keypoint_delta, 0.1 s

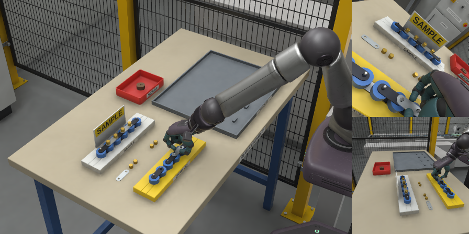R 8 1085 1161, 0 100 0, -84 0 54, 6, tips 18 32 106, 18 61 108, 6 45 63, -10 43 56, -22 42 50. Camera 1125, 0 63 78, 100 0 0

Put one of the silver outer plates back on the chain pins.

R500500500506500496494500504t500495500i499506500m500500500r500499500l501500500
